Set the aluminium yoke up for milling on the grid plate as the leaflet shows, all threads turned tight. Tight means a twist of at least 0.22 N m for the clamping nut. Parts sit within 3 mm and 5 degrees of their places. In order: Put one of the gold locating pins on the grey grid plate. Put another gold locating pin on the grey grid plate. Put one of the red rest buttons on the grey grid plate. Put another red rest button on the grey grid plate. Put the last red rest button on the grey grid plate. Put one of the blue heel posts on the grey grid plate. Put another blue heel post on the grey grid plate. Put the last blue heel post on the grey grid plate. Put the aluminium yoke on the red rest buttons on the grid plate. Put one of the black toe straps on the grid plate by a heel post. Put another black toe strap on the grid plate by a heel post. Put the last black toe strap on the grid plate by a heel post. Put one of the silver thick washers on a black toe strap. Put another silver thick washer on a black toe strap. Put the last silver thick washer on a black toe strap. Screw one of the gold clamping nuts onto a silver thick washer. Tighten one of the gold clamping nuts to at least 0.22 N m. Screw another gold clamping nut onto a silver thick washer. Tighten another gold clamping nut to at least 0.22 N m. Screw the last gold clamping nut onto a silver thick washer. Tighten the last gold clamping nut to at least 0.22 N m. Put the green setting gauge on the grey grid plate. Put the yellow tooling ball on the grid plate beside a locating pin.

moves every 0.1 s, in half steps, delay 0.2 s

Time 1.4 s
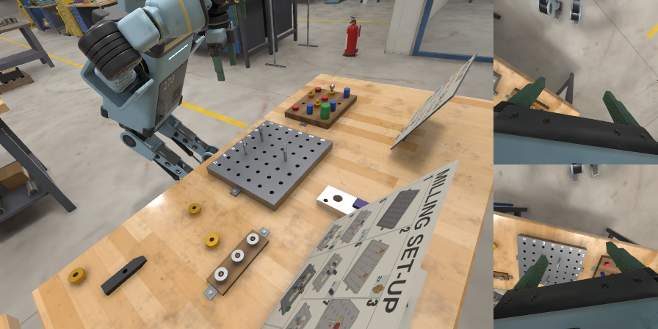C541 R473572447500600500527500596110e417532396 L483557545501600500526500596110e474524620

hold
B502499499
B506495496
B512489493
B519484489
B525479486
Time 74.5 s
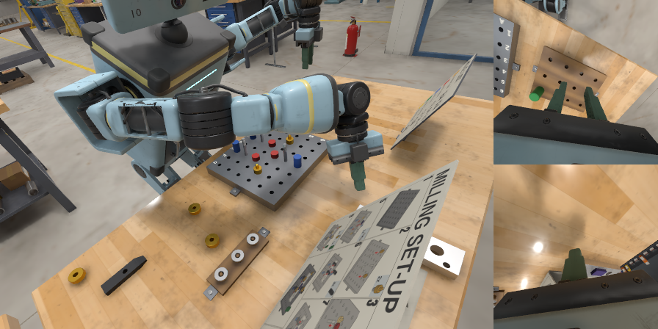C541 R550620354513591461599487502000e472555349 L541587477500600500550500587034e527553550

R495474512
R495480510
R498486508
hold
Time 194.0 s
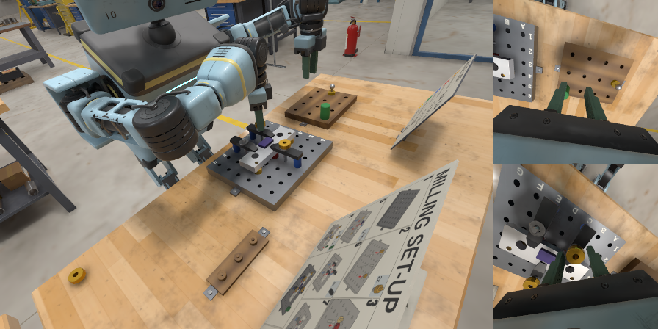C541 R494604415500600500483500599042e451558352 L539587456500600500567500575034e540553531

R500500500500486500500
hold
hold
R500500502500528500500
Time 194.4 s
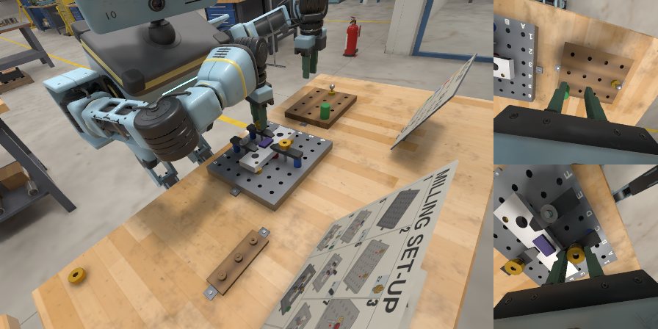C541 R494604415500600500453500588032e451559352 L539587456500600500567500575034e540553531

R500500502500574500500
R500500502502604500500e498490498
R500500502502614500500
R500500502500614500500
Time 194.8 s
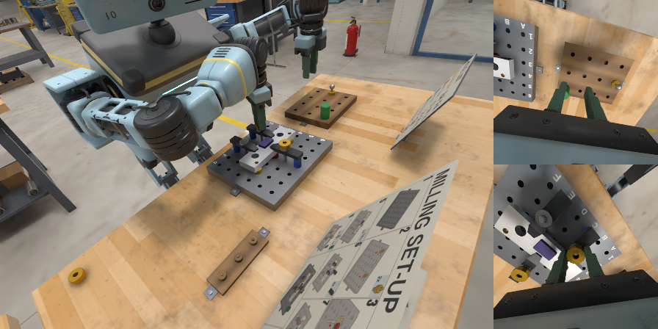C541 R494604415500600500477500597032e451559352 L539587456500600500567500575034e540553531

R500500502502616500500
R498500502502616500500
R498500500500616500500
R498500500500616500500
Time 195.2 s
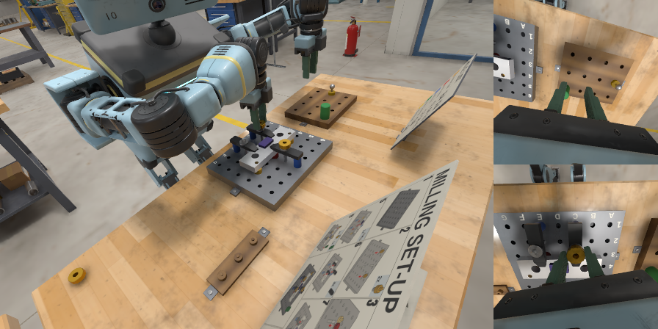C541 R494604415500600500560500580032e450556352 L539587456500600500567500575034e540553531

R498500500500614500500
R498500500500614500500e496484498
R498502500500616500500
R498502500500616500500
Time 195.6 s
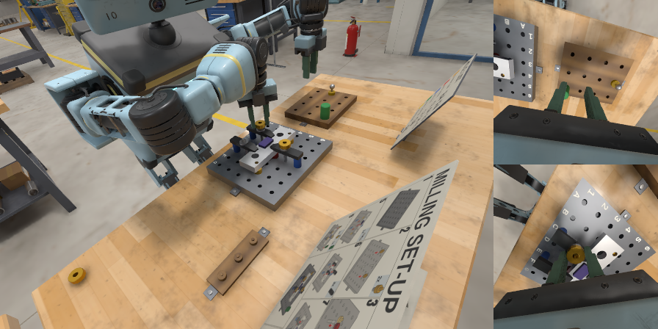C541 R494604415500600500600500505032e450555352 L539587456500600500567500575034e540553531

R498502500500616500500
R498502500500616500500
R498502500500614500500
R498502500500616500500
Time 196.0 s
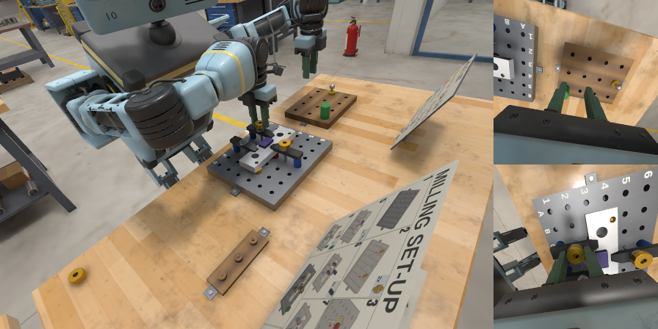C541 R494604415500600500567500426032e450551353 L539587456500600500567500575034e540553531

R498502500500616500500
R498502502500616500500e496478502
R498502502500616500500
R498502502500614500500
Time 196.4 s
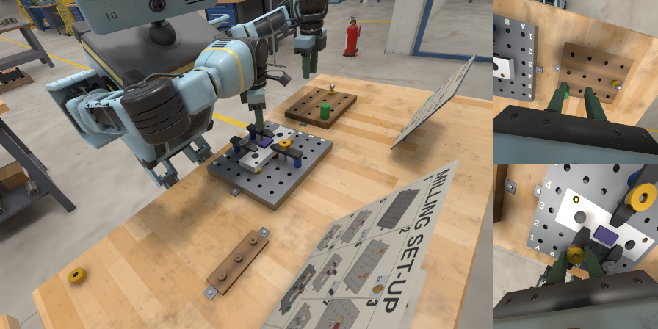C541 R494604415500600500486500401032e449549353 L539587456500600500567500575034e540553531

R498502502500614500500
R498502502500616500500
R498502502500616500500
R498502502500590500500
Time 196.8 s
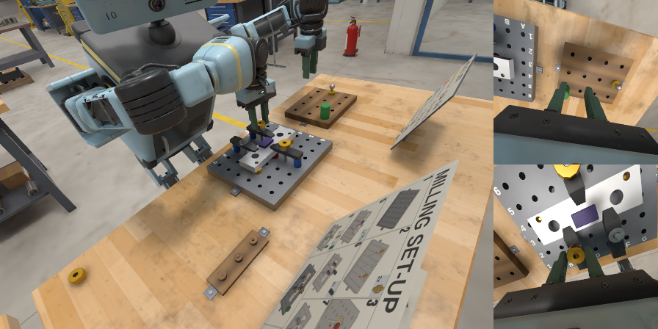C541 R494604415500600500414500448032e448544353 L539587456500600500567500575034e540553531

R498502502500542500500
hold
hold
R498502502500498500510
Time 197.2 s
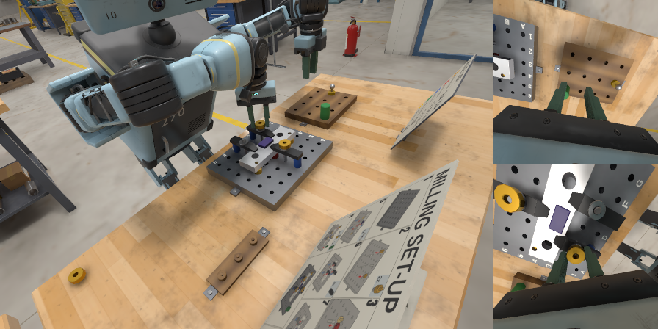C541 R494604415500600500400500509032e448541354 L539587456500600500567500575034e540553531

hold
hold
hold
R500500498500492500500
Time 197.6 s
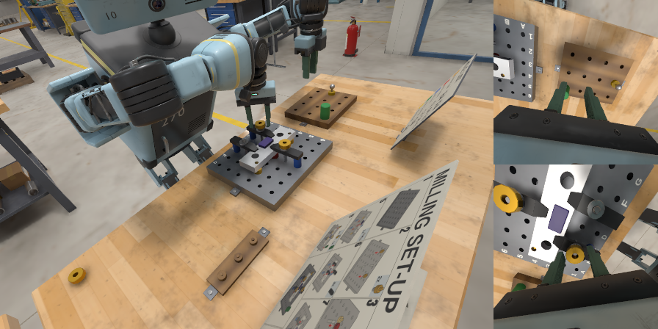C541 R493605415500600500400500508042e448541354 L539587456500600500567500575034e540553531

R500500498500452500500
R500500500500412500500
R500500500500394500500
R500500500500388500500e502512498
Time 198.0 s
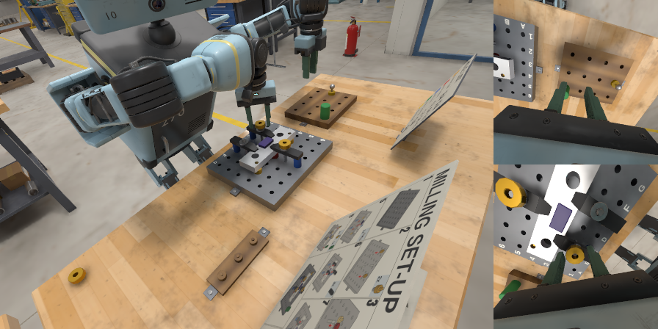C541 R493605415500600500400500492042e448542354 L539587456500600500567500575034e540553531

R500500500500388500500
R500498500500388500500
R500498500500390498500
R500500500500390498500
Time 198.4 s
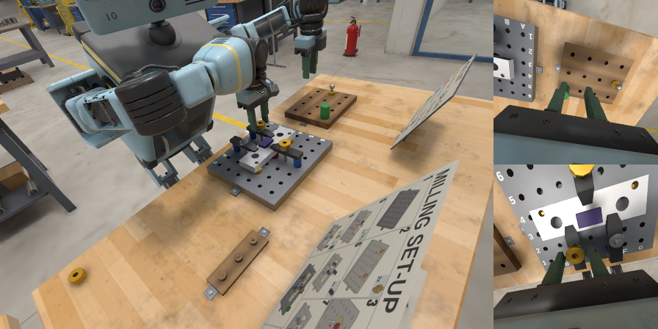C541 R493605415500600500439500421042e449545353 L539587456500600500567500575034e540553531

R500500500500388500500
R500502502500388500500
R502502502500388500500
R500500500498388500500e500508498
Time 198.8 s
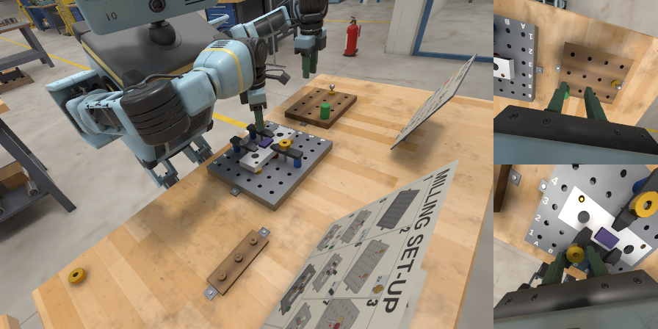C541 R493604415500600500518500402042e449550352 L539587456500600500567500575034e540553531

R500498500500390500500
R500500500500390500500
R500502500500390500500
R500500500500388500500
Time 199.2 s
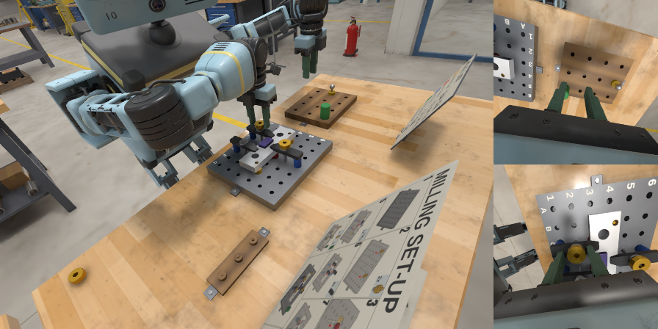C541 R493604415500600500586500449042e450552352 L539587456500600500567500575034e540553531

R500500500500388500500
R500500500500390500500
R500500500500390498500e500500500
R500500500500390498500
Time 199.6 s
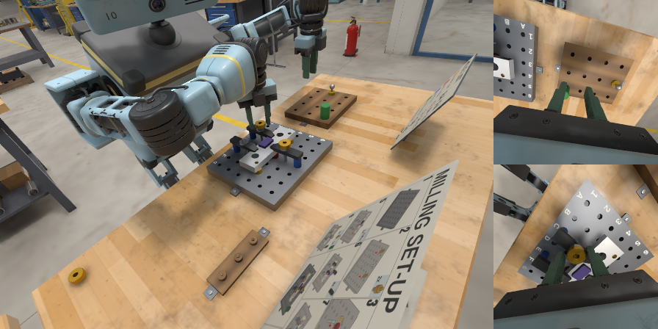C541 R493605415500600500595500531042e450556352 L539587456500600500567500575034e540553531

R500500500498390500500
R500500500498388500500
R500500500500390500500
R500500498500394500500
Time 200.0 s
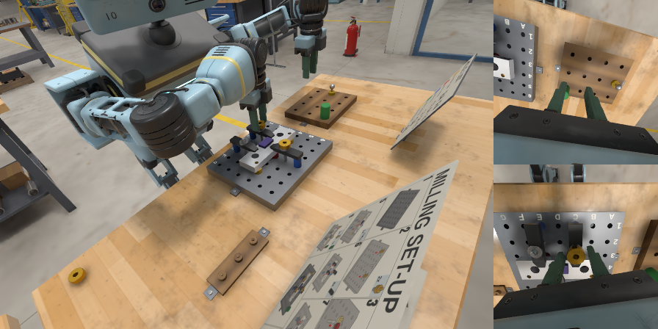C541 R493605415500600500540500592042e450557352 L539587456500600500567500575034e540553531

R500500500500420500500
R500500500500450500479
R500500500498476500500
hold
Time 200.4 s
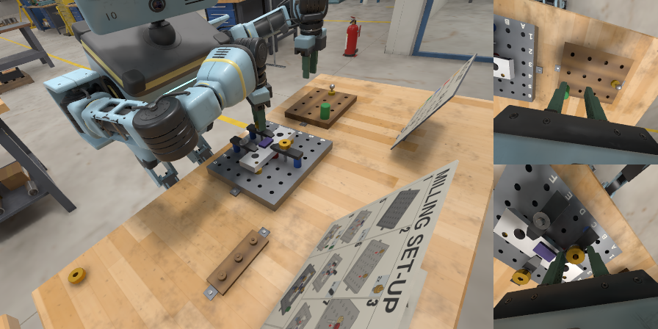C541 R493605415500600501467500594042e450559352 L539587456500600500567500575034e540553531

R500500502500500500500
R500500502500510500500
R500500502500550500500
R500500502500592500500
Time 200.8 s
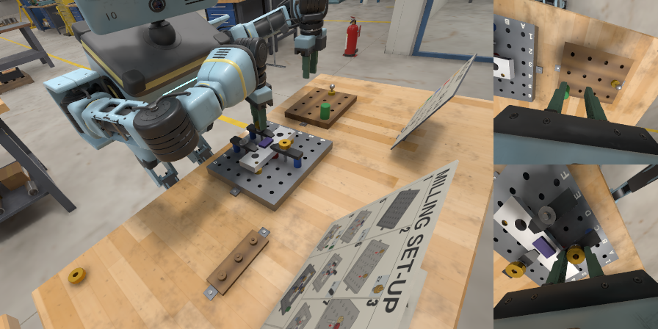C541 R493605415500600500457500590032e450559352 L539587456500600500567500575034e540553531

R500500502500610500500
R500500502502612500500
R500500502502614500500e500486502
R500500500500614500500
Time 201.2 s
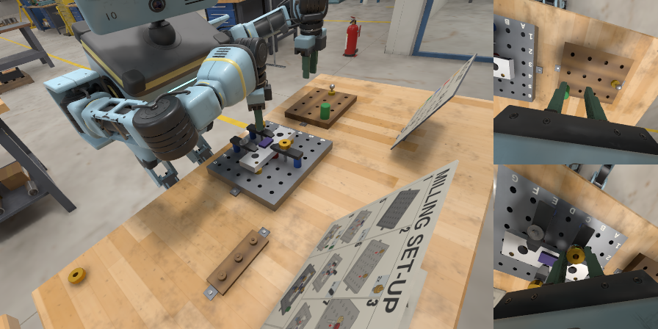C541 R493605415500600500514500599032e450558352 L539587456500600500567500575034e540553531

R500500500502614500500
R500500500502612500500
R500500500500614500500
R498500500500614500500
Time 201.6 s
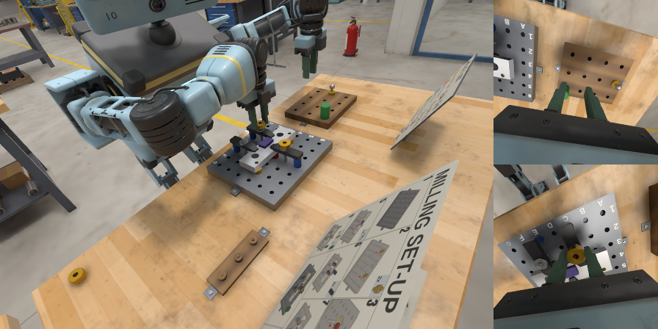C541 R494605415500600500585500553032e450556352 L539587456500600500567500575034e540553531

R498500500500614500500
R498500500500614500500
R498500500500614500500
R498500500500614500500
